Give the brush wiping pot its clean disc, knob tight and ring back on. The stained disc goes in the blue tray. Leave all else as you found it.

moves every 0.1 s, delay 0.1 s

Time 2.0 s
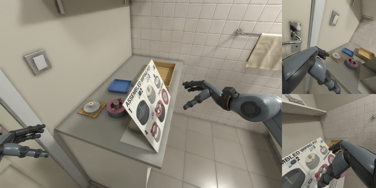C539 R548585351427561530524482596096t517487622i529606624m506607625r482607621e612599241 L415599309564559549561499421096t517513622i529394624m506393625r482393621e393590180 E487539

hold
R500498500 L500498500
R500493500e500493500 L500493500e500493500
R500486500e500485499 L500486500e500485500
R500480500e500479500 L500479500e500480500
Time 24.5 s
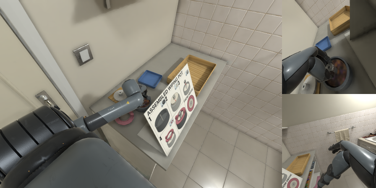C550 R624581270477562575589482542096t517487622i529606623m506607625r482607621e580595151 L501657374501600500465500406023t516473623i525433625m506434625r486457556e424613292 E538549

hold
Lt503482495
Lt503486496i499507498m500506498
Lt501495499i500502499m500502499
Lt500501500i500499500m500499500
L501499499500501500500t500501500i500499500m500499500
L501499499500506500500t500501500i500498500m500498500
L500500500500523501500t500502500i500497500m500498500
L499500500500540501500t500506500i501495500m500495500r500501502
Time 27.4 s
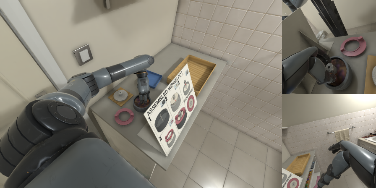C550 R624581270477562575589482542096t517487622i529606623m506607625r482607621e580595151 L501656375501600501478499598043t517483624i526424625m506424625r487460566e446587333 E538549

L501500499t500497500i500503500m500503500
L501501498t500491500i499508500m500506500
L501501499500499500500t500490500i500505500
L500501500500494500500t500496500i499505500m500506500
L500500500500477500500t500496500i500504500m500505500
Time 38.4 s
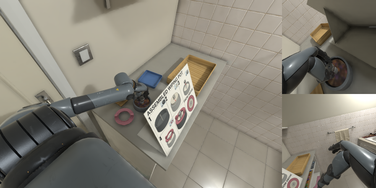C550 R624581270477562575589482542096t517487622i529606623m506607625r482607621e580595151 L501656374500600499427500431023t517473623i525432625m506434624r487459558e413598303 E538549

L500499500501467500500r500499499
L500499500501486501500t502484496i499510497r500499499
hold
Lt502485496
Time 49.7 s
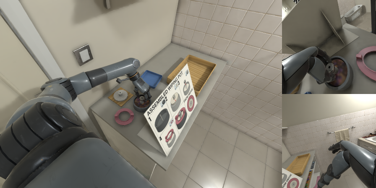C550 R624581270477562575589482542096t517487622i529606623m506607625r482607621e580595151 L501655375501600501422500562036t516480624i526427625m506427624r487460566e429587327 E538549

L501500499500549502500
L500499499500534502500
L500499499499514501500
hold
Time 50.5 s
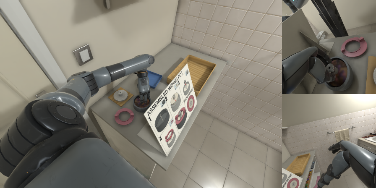C550 R624581270477562575589482542096t517487622i529606623m506607625r482607621e580595151 L501655375501600500478500598035t516480624i526428625m506427624r487460567e446586334 E538549

L500502499500499500500t500495500i500505500m500505500
L500501500500496500500t500498500i500502500m500501500
L500500500500481500500t501487497i499507498m500505498r500499498
L499500500500462500500t502477493i499511497m500509496r500500497
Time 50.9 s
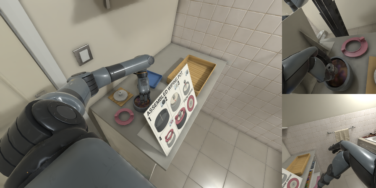C550 R624581270477561575589482542096t517487622i529606623m506607625r482607621e580595151 L501656374500600500476500597027t517476624i525432625m506432625r487460567e446586334 E538549

L499500500500452499500t503477492i499512496m500509496r500500497
L499500500500450499500t503475492i499514496m500510497r500500497e456499480
L499500500500450499500t504475492i499515496m500511497r500500497
L499500500500450499500m500511496r500500497
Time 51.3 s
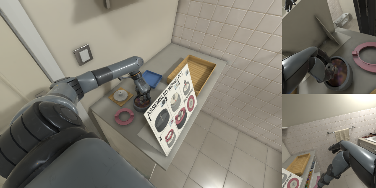C550 R624581270477561575589482542096t517487622i529606623m506607625r482607621e580595151 L501656375500600500423499563023t516473623i525432624m506434623r487460563e430587327 E538549

L499500500500449499500t504478493i499513496m500509496r500500497
L499500500500450499500t503482495i499511497m500508497e468497474
L500500499500452499500t502485496i499509498m500506498r500499497e478511470
L500500499501453499500t502487497i499509498m500505499
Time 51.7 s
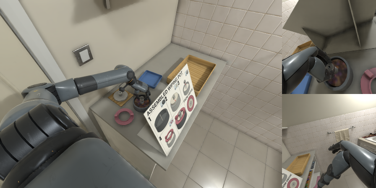C550 R624581270477561575589482542096t517487622i529606623m506607625r482607621e580595151 L501656375499600500400499494023t517473623i525432625m506434624r487460559e414586317 E538549

L500500499501453499500t502488497e498536464
L501500499501451499500t502489497i499508498m500504498r500499499
L500500500500450500500m500504498
L500500500500449500500t502490498i499507498r500498499
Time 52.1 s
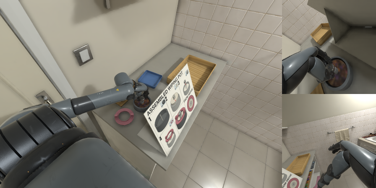C550 R624581270477562575589482542096t517487622i529606623m506607625r482607621e580595151 L501656374501600500435500424024t517473623i525432625m506434624r487458557e416604299 E538549

L500499500501462500500t502489498i499508498m500504499
L500499500501483501500t502487497i499509498m500505499
L500499500501496501500t502486496
hold
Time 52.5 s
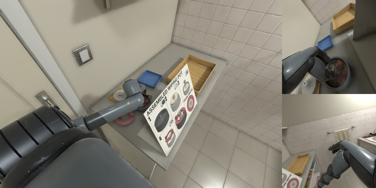C550 R624581270477561575589482542096t517487622i529606623m506607625r482607621e580595151 L500656374501600500473500404024t517474623i525432625m506434624r486457556e423612293 E538549

Lt501488497i499508498m500504498
Lt501494499i500504499m500502499
Lt500501500i500501500m500501500
L500499500500501500500t500501500i500499500m500499500
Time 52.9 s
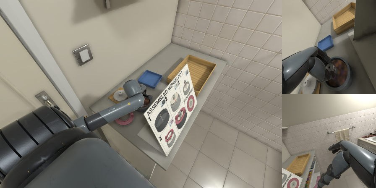C550 R624581270477562575589482542096t517487622i529606623m506607625r482607621e580595151 L501656374500600501473501404024t517474623i525432625m506434624r486457556e424612293 E538549

L500499500500503500500t500501500i500498500m500498500
L500499500500516500500t500502500i500498500m500497500
L500500500500534501500t500503500i500497500m500497500
L499500500500546501500t500505500i500496500m500495500r500502504
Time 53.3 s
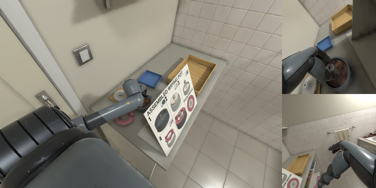C550 R624581270477561575589482542096t517487622i529606623m506607625r482607621e580595151 L501656374500600501464501407029t517476624i526430625m506432624r486457556e421610294 E538549

L499500500500550500500t500503500r500503506
L499500500499550500500t500501500r500502507
L499500501499547500500r500501506e498458538
L500499502500546500500i500500499r500500504
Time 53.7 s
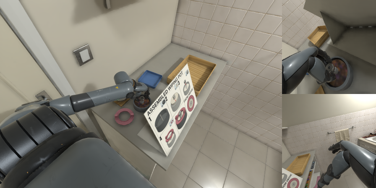C550 R624581270477561575589482542096t517487622i529606623m506607625r482607621e580595151 L501656374499600501412500453037t517480624i526426625m506427624r487459562e411591309 E538549

L501499501500548500500r500500503
L501498500499550500500
L501499499499551500500
L501499499499552500500
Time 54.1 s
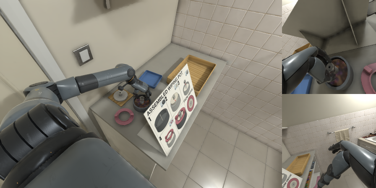C550 R624581270477561575589482542096t517487622i529606623m506607625r482607621e580595151 L501655375499600502402499521036t517480624i526427624m506427624r487460566e419585321 E538549

L501500500499552501500
L501499499499551501500
L501499499500551501500
L501499499500541501500
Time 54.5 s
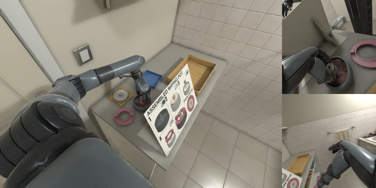C550 R624581270477562575589482542096t517487622i529606623m506607625r482607621e580595151 L501655375501600501452500588036t517480624i526426624m506427624r487460567e441586332 E538549

L500499499500522502500
hold
hold
hold
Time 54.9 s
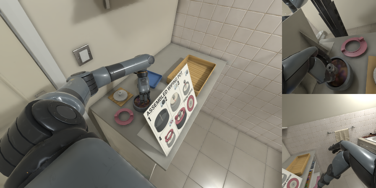C550 R624581270477562575589482542096t517487622i529606623m506607625r482607621e580595151 L501655375500600501479499598036t517480624i526426624m506427624r487460567e445586334 E538549

L501502500t500495500i500504500m500505500
L501503500
L500502500500499500500t500495500m500505500
L500500500500494499500t500496500i500503500m500504500
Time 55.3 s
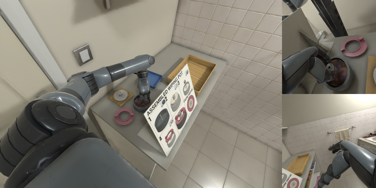C550 R624581270477562575589482542096t517487622i529606623m506607625r482607621e580595151 L501656374500600501478499598030t517476624i526429624m506431624r487460567e446586334 E538549

L499500500500478499500t500501500i500503500
L499500500499461500500t500500499i500499500m500501500
L499500500499453500500t501486496i500505499m500505498r500500499
L499500500500451499500t503472491i499512497m500512495r500500497e456499480
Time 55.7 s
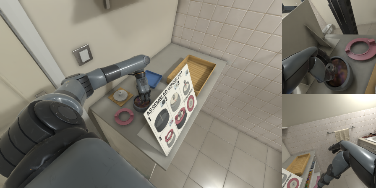C550 R624581270477561575589482542096t517487622i529606623m506607625r482607621e580595151 L501656374500600501450499586027t517476624i526431624m506433625r487460567e439587331 E538549

L499500500500451499500t504466487i499517495m500516493
L499499499500451499500t504468488r500500497
L499499499500451499500t504470489r500500497
L499500499501452499500t503474491i499515496m500514494r500500497
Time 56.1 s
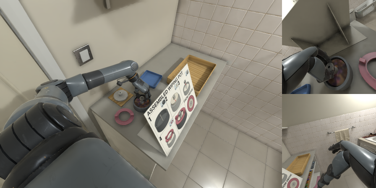C550 R624581270477561575589482542096t517487622i529606623m506607625r482607621e580595151 L501656375499600500405499531022t517472623i525432624m506434624r487459563e421586322 E538549

L500500499501454499500t503477493i499512497m500512496r500500497
L500499499500456498500t502482495i499509498m500509497r500500497e484511475
L501499499500455498500t502485496i499508498m500508497
L501500499500453499500t502488497i499507499m500507498r500499498
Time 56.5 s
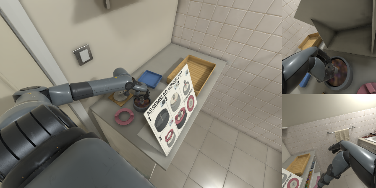C550 R624581270477561575589482542096t517487622i529606623m506607625r482607621e580595151 L501656375499600500407499463023t517472623i526431624m506434624r487459560e411586313 E538549

L501499500501451500500t501489497r500499498
L501499500501452500500
L501498500501467500500m500506497r500499499
L500497500501486500500t501489497i500506498
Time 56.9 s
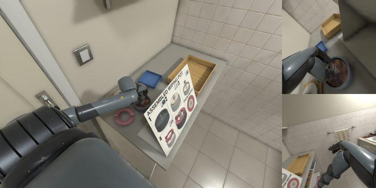C550 R624581270477561575589482542096t517487622i529606623m506607625r482607621e580595151 L501656374501600500458500409024t517473623i525431625m506434625r487458557e419607297 E538549

Lm500506498
L500498500t501492499i500504499m500504499
Lt501489498i500505499m500505499
Lt501487497i500506499m500506498r500499500
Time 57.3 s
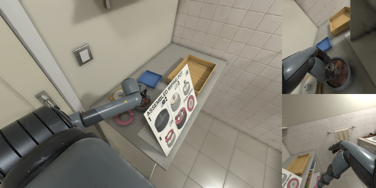C550 R624581270477562575589482542096t517487622i529606623m506607625r482607621e580595151 L501655374501600500464501407024t517474623i526431624m506434624r486458557e419608297 E538549

Lt501488497
L500500500
Lt501490498m500505498
L500499500t501491498i500505499
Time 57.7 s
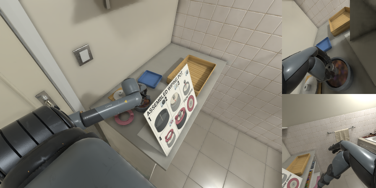C550 R624581270477561575589482542096t517487622i529606623m506607625r482607621e580595151 L501655374500600501464501407024t517473623i526431625m506434625r486457557e419608297 E538549

L500498500
L500493500
L500488501t500491498m500504499
L499484509500494500500
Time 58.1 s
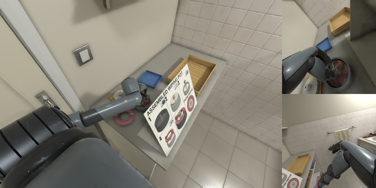C550 R624581270477561575589482542096t517487622i529606623m506607625r482607621e580595151 L501654374500600501464501407024t517473624i526431625m506434624r486457557e419608297 E538549

L497483521500486500500
L497488534500478501500
L496495543500472501500
L496500547500469500500t501490498m500505498
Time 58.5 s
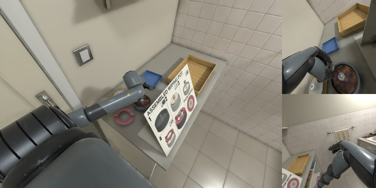C550 R624581270477561575589482542096t517487622i529606623m506607625r482607621e580595151 L500647383500600501482501402024t517473624i526431625m506434625r486457557e425609302 E538549

L496502548500468500500t501489497i500506498m500506497
L496514538500475500500t501488497
L497531526500483500500m500506498
L498541514501491501500t502484496i499508499m500507498e516502504
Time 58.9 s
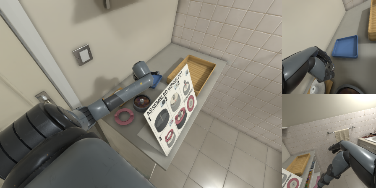C550 R624581270477562575589482542096t517487622i529606623m506607625r482607621e580595151 L498650401500600499525499403024t517473623i525431624m506434624r486457557e442611311 E538549

L499542505t502481494i499510498m500509497e509503500
L499535500501499500500e505503497
L500525499t502483495i499509497
L500517500t501485496i499509498m500508497
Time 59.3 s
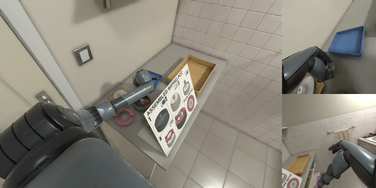C550 R624581270477562575589482542096t517487622i529606623m506607625r482607621e580595151 L498666405500600500533500406023t517472623i525431625m506434624r486457557e448612312 E538549

L500511500t501486496i499508498
L500506500
hold
hold
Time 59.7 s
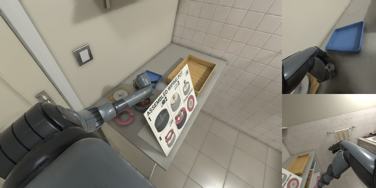C550 R624581270477561575589482542096t517487622i529606623m506607625r482607621e580595151 L498671405500600500533500406023t517473623i525431624m506434624r486457557e449612312 E538549

hold
L500501499t501487497i499507498m500507498
Lt501494499i500503499m500503499
L500500500t500501500i500499500m500499500
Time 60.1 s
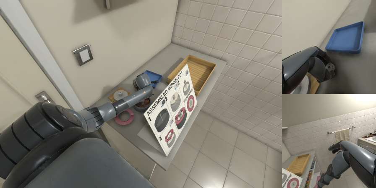C550 R624581270477561575589482542096t517487622i529606623m506607625r482607621e580595151 L498671405500600500533500406024t517473623i526431624m506434624r486457557e449612311 E538549

L500499500t500501500i500499500
L500495500t500502500i500498500m500498500
L499488500t500502500i500498500m500498500
L499478500t500505500i500496500m500495500
L500469499t500507500i501494500m500493500r500502504
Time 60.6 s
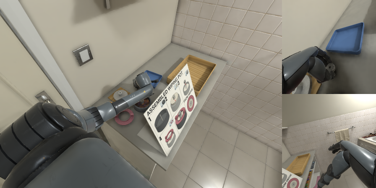C550 R624581270477562575589482542096t517487622i529606623m506607625r482607621e580595151 L498669405500600500533500406029t517475623i526429624m506431625r486457557e448612311 E538549

L500460495500501498500i500497500m500494500r500501505
L500458489501503495500r500501505
L501472472503506488500r500501505e469506477
L501488456505509481500r500501505
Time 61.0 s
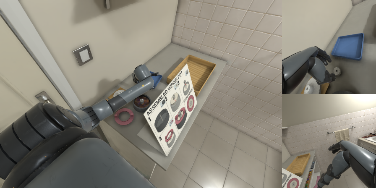C550 R624581270477561575589482542096t517487622i529606623m506607625r482607621e580595151 L498653403504600501531500405041t517482623i526424624m506425625r487458561e444612310 E538549

L500497449505511477500r500501504
L501500450504511477500
L501501459503509481500
L501501470502506486500
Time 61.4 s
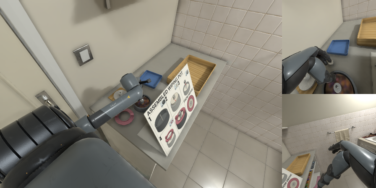C550 R624581270477561575589482542096t517487622i529606623m506607625r482607621e580595151 L500650384534594505517500401041t517482623i526424624m506424625r487460566e427616290 E538549

L501501482501504491500
L501501491500502495500
hold
hold
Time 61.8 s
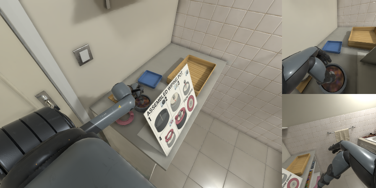C550 R624581270477561575589482542096t517487622i529606623m506607625r482607621e580595151 L500650375547588505510500401041t517482623i526424624m506424625r487460567e421615279 E538549

hold
hold
hold
L500510500t500498500m500501500
L500520500501500500500t501491499i500504500m500504499r500500499
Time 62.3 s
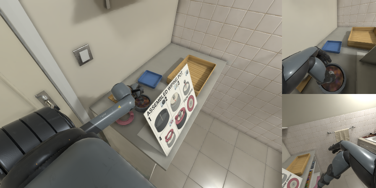C550 R624581270477561575589482542096t517487622i529606623m506607625r482607621e580595151 L500650374548588505510500401041t517482623i526424624m506424625r487460567e421615279 E538549

L500524500t500497500i500501500m500502500r500501500
L500521500t501491499i500505500m500505499r500500498e502502497
L500518499t500504500i500499500m500499500r500500501
L499513500
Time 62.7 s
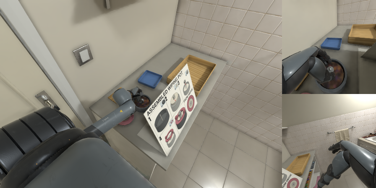C550 R624581270477561575589482542096t517487622i529606623m506607625r482607621e580595151 L501660374547588505510500401030t517475623i526428624m506428624r487460565e423616277 E538549

L499508500t499506501r500500501
hold
hold
Lm500500501
L500500500t500496500i500502500m500502501
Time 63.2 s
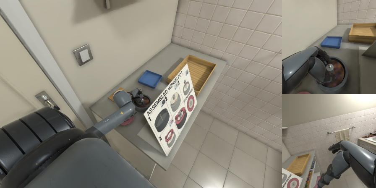C550 R624581270477561575589482542096t517487622i529606623m506607625r482607621e580595151 L500662374547588505510501401039t517481624i526426624m506426624r487460567e424617277 E538549

Lt500490500i499508500m500507500
Lt500488500i499511500m500511500
Lt500495499i500502500m500503499
Lt502485495i500505498m500507497r500500498
Lt503474490i499510496m500510495r500500497
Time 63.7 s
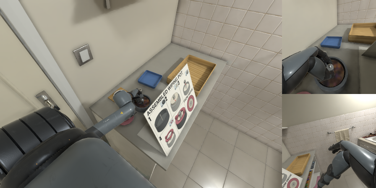C550 R624581270477561575589482542096t517487622i529606623m506607625r482607621e580595151 L500662374547588505510500401021t517472624i525434625m506435624r487460567e424617277 E538549

Lt503477492i499510497m500509497r500500497
L500498501t503475491i499510497m500510496r500500497
L500496501t504472488i499512496m500512495r500500497
L500490502t505469486i499514495m500514494r500500497
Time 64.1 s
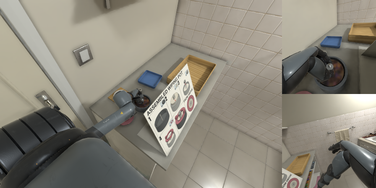C550 R624581270477561575589482542096t517487622i529606623m506607625r482607621e580595151 L500662374547588505510500401017t516469623i525435624m506435623r487460563e424617277 E538549

L499482502t505468485i499515495m500516493r500500497
L499470502r500500497
L500461504
L505463518500498500500
